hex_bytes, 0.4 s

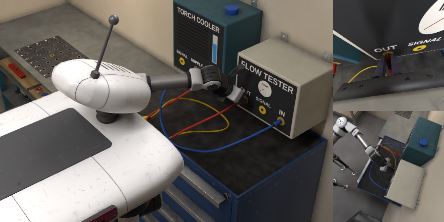R 249 1035 1500, 55 70 46, 64 -1 -76, 15. Base. Camera 2143, -1 58 81, 100 2 0

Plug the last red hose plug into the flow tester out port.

7E47F97D5800800800FFB800800800
